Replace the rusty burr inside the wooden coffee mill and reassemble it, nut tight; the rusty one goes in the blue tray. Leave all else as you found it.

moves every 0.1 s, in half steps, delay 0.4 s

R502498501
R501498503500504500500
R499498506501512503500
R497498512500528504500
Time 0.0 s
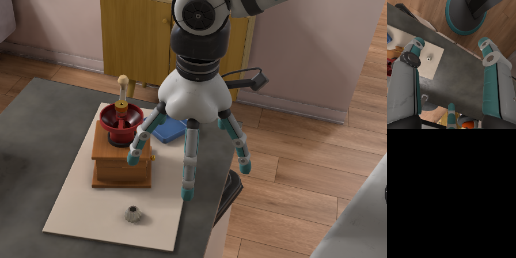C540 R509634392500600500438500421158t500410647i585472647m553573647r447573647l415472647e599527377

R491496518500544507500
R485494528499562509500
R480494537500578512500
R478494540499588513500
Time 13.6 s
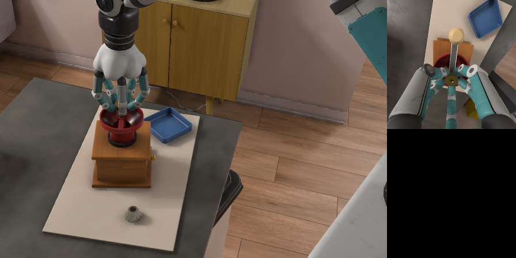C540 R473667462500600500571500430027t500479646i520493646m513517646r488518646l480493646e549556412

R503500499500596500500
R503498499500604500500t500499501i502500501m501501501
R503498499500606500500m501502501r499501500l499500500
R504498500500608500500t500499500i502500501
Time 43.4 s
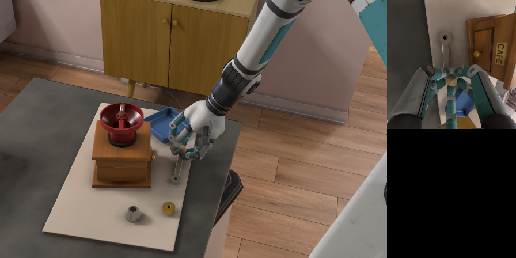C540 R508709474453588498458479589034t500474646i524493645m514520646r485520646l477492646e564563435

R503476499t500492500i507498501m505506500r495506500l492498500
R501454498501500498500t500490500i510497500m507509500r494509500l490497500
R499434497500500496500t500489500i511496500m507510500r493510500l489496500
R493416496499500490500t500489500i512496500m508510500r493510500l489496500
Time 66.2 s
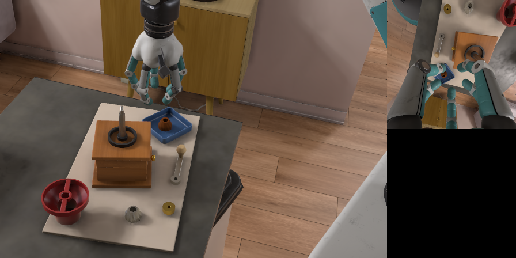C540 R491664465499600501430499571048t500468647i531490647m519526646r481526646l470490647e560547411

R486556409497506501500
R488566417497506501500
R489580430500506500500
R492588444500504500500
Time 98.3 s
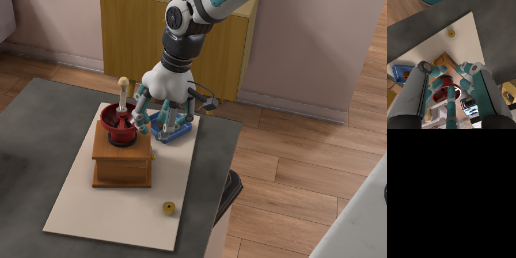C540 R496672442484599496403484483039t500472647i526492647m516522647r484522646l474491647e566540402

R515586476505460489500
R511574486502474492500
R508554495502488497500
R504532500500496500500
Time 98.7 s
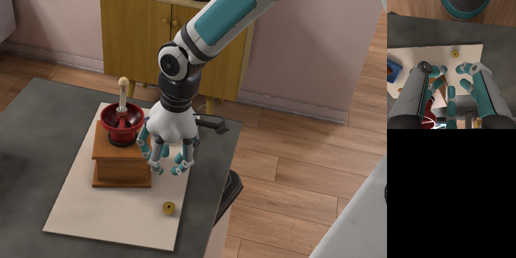C540 R500687433495600499415495447039t500472647i526492647m516522647r484522646l474491647e556546403

R503512499
R503502499
hold
hold
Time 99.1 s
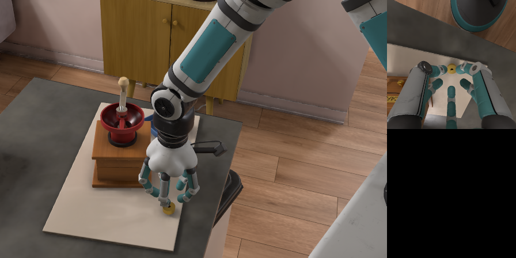C540 R502702430501600500425501434039t500472647i526492647m516522647r484522646l474491647e549552405

R502508501
R502520501
R500532500
R500534500502502501500
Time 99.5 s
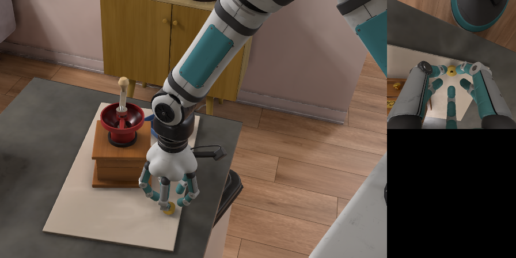C540 R502703430500600500425500433039t500472647i526492647m516522647r484522646l474491647e549553406

R503530499
R503522499
hold
R503502499
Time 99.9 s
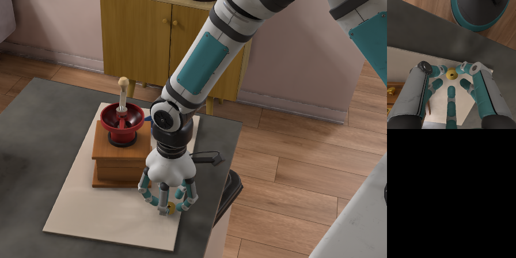C540 R502709430500600500425500434039t500472647i526492647m516522647r484522646l474491647e545557407

hold
hold
Rt500502500i498501500m499498500r501499500l501501500
R502498501500502500500t500505500i494502500m497496500r503496500l505502500
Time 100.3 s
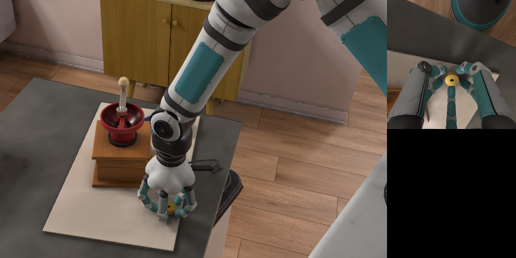C540 R502712430500600501425500434039t500472647i526492647m516522647r484522646l474491647e544559408

Rt500508500i491503500m495493500r505494500l508503500
Rt500505500i494502500m497496500r506492500l505501500
Rt500505500i494502500m497495500r503496500l505502500
Rt500500499i498500499m500499500r503496500l505501500
Rt500505498i492502496m496494497r503496497l506502497
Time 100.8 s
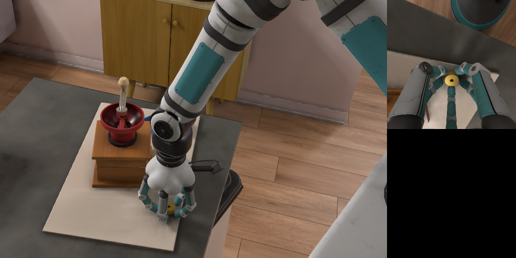C540 R502712430500600501424500435029t500478647i521493647m513518647r486519647l479493647e543559408

R502498501t500510495i485504492m492488492r507490493l512504493
R504486500t500512494i482506490m490486490r509488491l515505491
R504470500500496500500i484505491m491487491r508489492l513504492
R502444501499488502500t500510495m491488492
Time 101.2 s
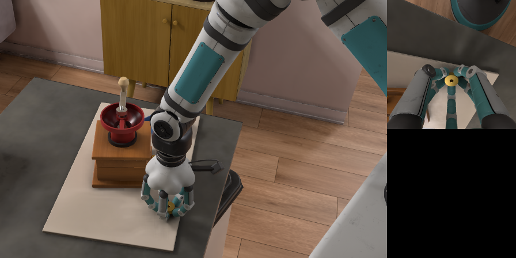C540 R502712430500600501424500435025t500479647i520494647m512517647r489516647l481494647e543559408

R498422503499480502500i485506492r507490493
R494406510500462500500t500511494i484506490m490486491r509488492l515504491
R490400517501444498500t500513493i482507489m490485490r510486491l517504490
R483406524500434500500t500514492i480507487m489483488r511485489l519505489
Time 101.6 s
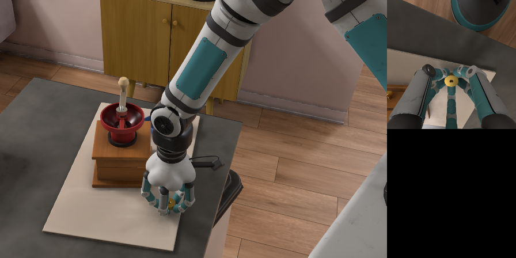C540 R501704430499600500428500430022t500480646i518494647m511516646r489515646l482494646e547555406

R480418528498432499500
R476428532498430499500l519504489
R472434534500430500500i480507488
R470440538500432500500
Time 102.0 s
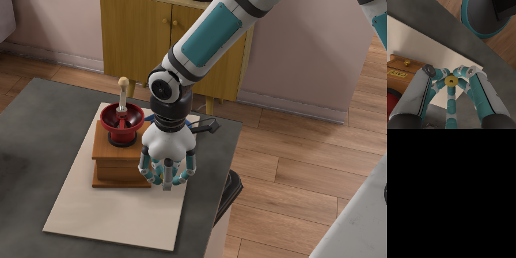C540 R499686433499600501456500410022t500481646i518494646m511516646r489515645l482495646e557545402

R467444543500432500500
R462450550500430500500
R458454554502430501500
R451458561502434501500
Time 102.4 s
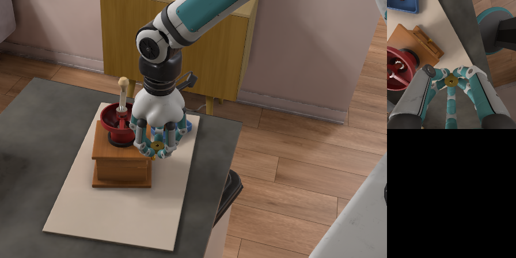C540 R491671442500600500512500401022t500481646i518494646m511516646r489515645l482494646e560543402

R445464567500438500500
R451482561500454500500
R463500548500472500500
R480510528502486501500
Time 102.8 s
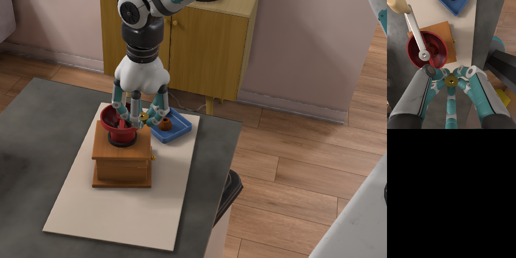C540 R483662452500600500553500415022t500481646i518494646m511516646r489515645l482494646e557547406

R493514512
R502510501
hold
hold
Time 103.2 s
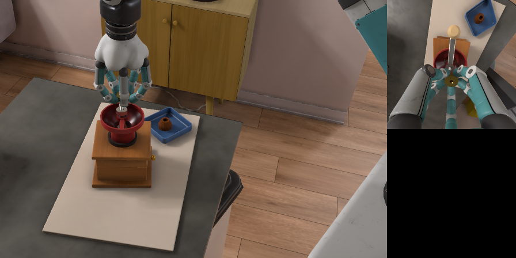C540 R474662462500600500572500431022t500481646i518494646m511516646r489515645l482494646e550554411

hold
R502502501
R502508501
R502512501
